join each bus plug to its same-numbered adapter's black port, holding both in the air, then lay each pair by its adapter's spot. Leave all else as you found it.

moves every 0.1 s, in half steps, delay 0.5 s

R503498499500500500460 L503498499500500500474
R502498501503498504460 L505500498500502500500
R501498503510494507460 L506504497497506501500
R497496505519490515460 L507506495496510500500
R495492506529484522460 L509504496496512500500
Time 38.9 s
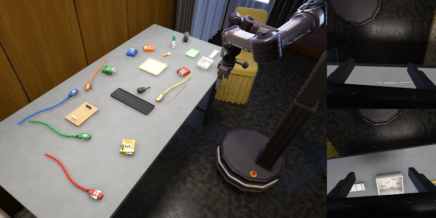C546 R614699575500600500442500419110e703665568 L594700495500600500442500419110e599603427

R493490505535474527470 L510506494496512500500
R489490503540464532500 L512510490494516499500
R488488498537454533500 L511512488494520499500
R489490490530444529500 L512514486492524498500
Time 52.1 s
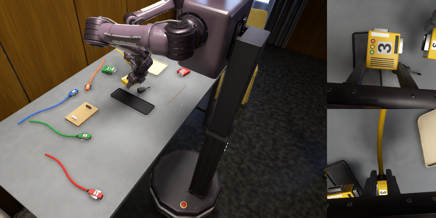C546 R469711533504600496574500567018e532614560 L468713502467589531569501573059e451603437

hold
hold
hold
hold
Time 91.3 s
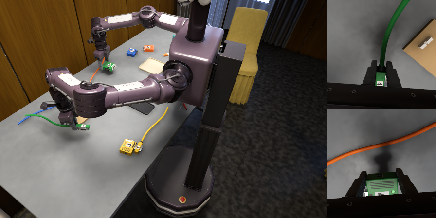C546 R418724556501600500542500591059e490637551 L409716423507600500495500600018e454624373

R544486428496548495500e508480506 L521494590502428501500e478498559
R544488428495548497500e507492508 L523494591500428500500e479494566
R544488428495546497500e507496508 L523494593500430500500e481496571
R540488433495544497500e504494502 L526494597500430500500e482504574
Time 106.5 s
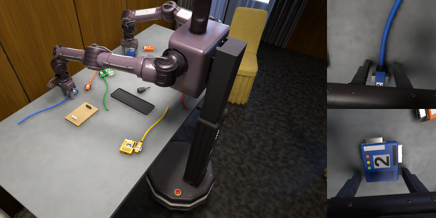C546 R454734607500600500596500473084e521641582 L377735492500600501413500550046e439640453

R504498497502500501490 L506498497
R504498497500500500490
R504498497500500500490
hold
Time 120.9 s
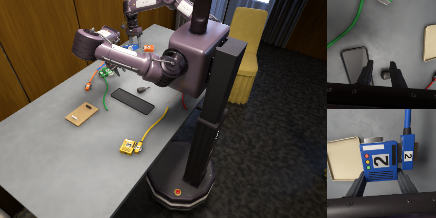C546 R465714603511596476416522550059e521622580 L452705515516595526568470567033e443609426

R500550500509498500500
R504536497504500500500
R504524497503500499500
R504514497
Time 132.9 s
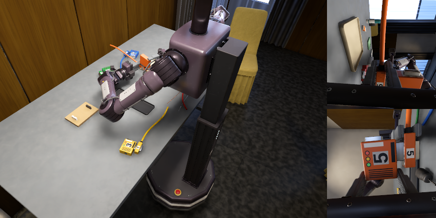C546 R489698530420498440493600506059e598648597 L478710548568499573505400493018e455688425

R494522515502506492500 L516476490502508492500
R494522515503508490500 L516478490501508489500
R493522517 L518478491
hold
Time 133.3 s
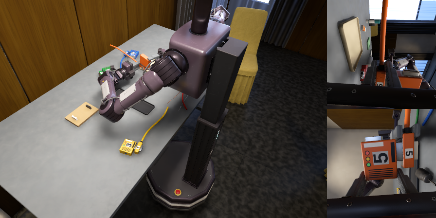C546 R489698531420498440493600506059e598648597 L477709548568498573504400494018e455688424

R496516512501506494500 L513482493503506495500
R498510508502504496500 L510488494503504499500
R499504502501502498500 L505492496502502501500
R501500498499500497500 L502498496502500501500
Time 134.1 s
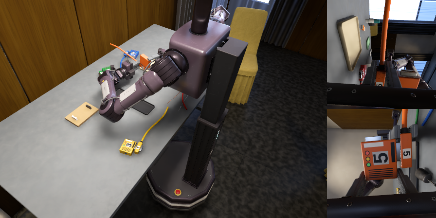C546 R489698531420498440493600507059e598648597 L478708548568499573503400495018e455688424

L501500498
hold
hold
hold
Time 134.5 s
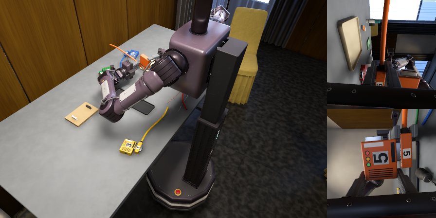C546 R489698531421498439494600506059e598648597 L478709547568499573504400495018e455688424

L501500498501498503515
hold
R502496496501500503500
hold
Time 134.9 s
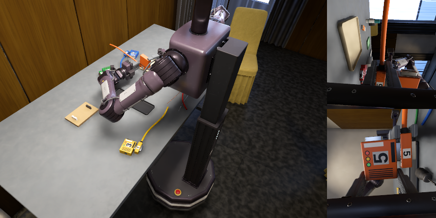C546 R489698531421499439494600506059e598648597 L478709547568499573504400495018e455688424

L501500498500500500500
hold
L500498496
R501500498 L496496491501502498500
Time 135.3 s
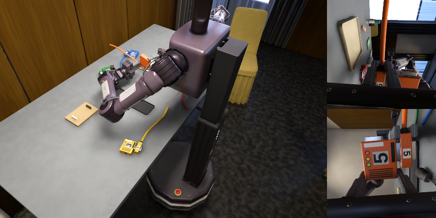C546 R489698530421498439494600506059e598648597 L478709547568499573505400495022e455688424

L490496484
R501500498501500498500 L482498477496500503500
R502500501503498499500 L478498473491500509500
R502500513506496497500 L477496470483500516500
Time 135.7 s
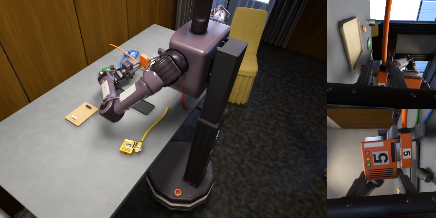C546 R489698530421498439493600506059e598648597 L478709548568499573505400495033e455688424

R503504529513492493500 L479496471473498526500
R508508549520484488500 L483494476463498537500
R511512569527478483500 L484494478453498543500
R513514588535474480500 L484494478448498547500
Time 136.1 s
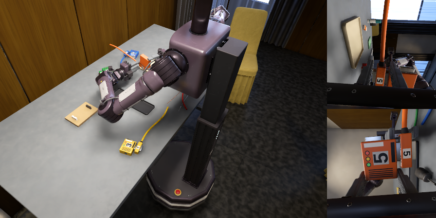C546 R489698531421499439494600506059e598648597 L475709544568502573506400497033e454686422

R514516600540472480500 L482494477446498551500
R514516607542470479500 L482492475448496552500
R512516608545468483500 L482490475450496548500e468422574
R512514608548468486500 L483488476455496542500e473406578
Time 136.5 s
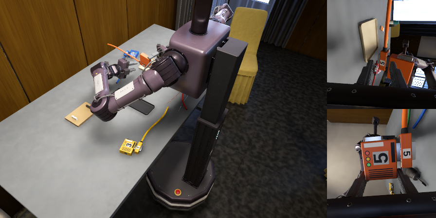C546 R490700539427512433501599517059e603645596 L470708539563533570527406520033e449678417

R512516608548470489500e424468524 L484488478463496537500e479408570
R510516607548470491500e419464521 L490492481474498527500e490428554
R509514608550468495500 L495494488485500517500e499452533
R509514608551468497500 L497496492492500507500e501476521
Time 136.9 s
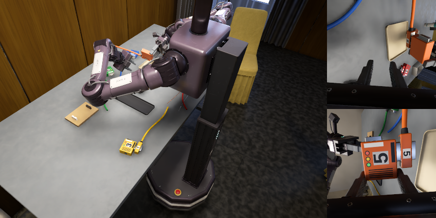C546 R493704562446543427509588546059e603641595 L466707534540577549556437554033e441664425

R509514613552468500500
R508516615552468504500
R506518614552468509500
R505518611549470510500
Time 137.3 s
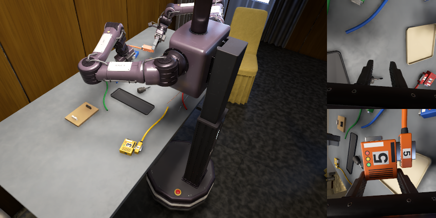C546 R495708586466570438501567575059e590635600 L463705530518594528567467567033e437645438

R504522601545472510500
R502530582539476507500e481512501
R502542557530482502500e480526503
R501552532520490497500e471530503
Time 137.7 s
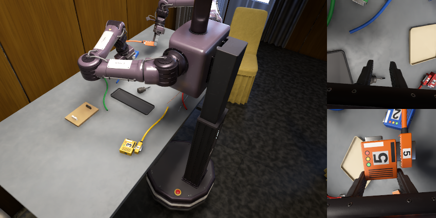C546 R497712611477589461480535592059e578629601 L462705530517595526567470568033e437642440

R502556514513496493500e462524500
R501552503508498493500
R502542496505498494500
R502528496
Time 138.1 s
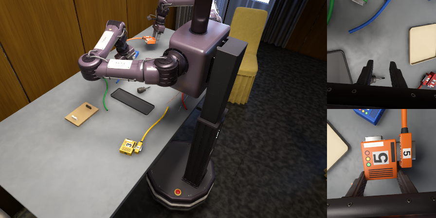C546 R497718631477596485462505592059e574628601 L462705530517595526567470568033e437642440

R502518496
R502510496
R502506496500500500517
hold
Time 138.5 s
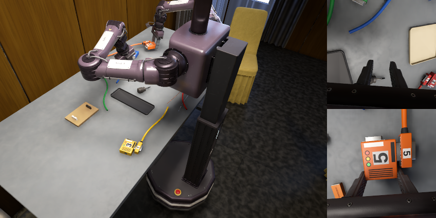C546 R497730635483598492459500591059e569633602 L462705530517595526567470568033e437643440

hold
hold
hold
hold
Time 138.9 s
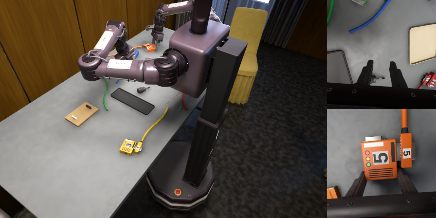C546 R498734635484599493458500591059e567635602 L462705530517595526567470568033e437642440

hold
hold
R501488498 L502498496500500500540
R503478499500500500524 L502498496500500500540
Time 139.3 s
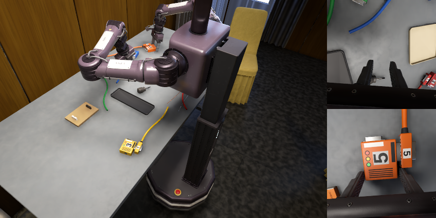C546 R498734635484599493458500591076e567635602 L462705530517595526567470568033e437642440

R505462498 L502498496500500500540
R505446498 L499498497500500500540
R504424497 L499498497500500500540
R504410497 L502500496502500501540
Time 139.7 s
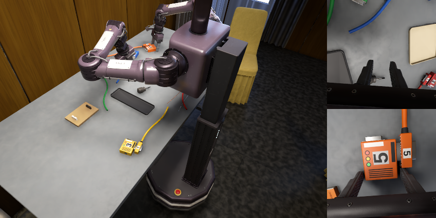C546 R498734635484599493458500591076e567635602 L462705530517595526567470568033e437642440

R504410497 L502500496502500501540
R502416496 L502498496500500500531
R499436497
R499458497
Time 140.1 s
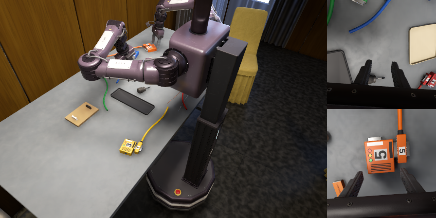C546 R498725635484598493458500591079e569632602 L462705530517595526567470568047e437642440

R502480496 L499500497
R502492496
R502498496
hold
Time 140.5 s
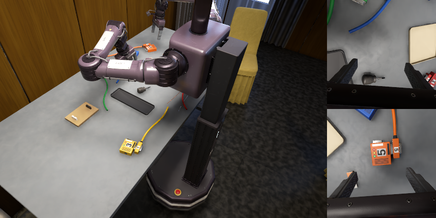C546 R499706635484598493458500591100e572626601 L463705530517595526567470568099e437642440

hold
hold
hold
hold
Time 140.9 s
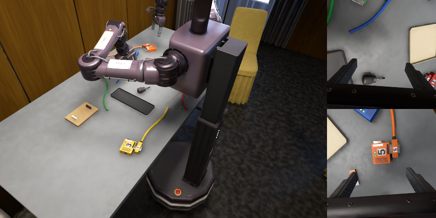C546 R499702635484598493458500591100e572624601 L462705530517595526567470568099e437642440

hold
hold
hold
hold
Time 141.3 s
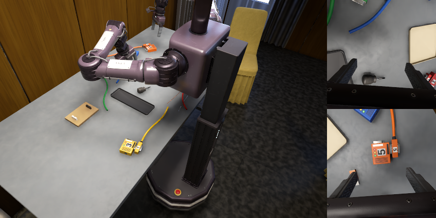C546 R499703635484599493458500591100e572624601 L462705530517595526567470568099e437642440

hold
hold
hold
hold
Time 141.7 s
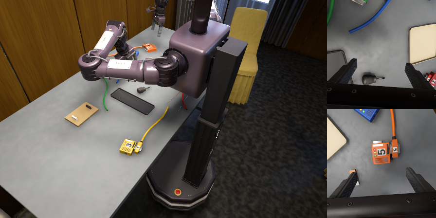C546 R499703635484599493458500591100e572624601 L462705530517595526567470568099e437642440

hold
hold
hold
hold
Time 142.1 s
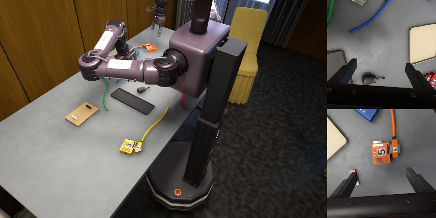C546 R499703635484599493458500591100e572624601 L462705530517595526567470568099e437642440

hold
hold
hold
hold
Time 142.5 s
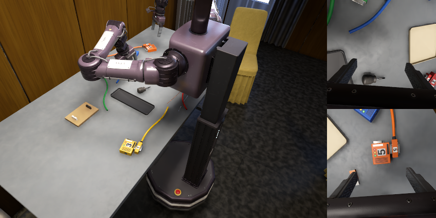C546 R499703635484599493458500591100e572624601 L462705530517595526567470568099e437642440

done
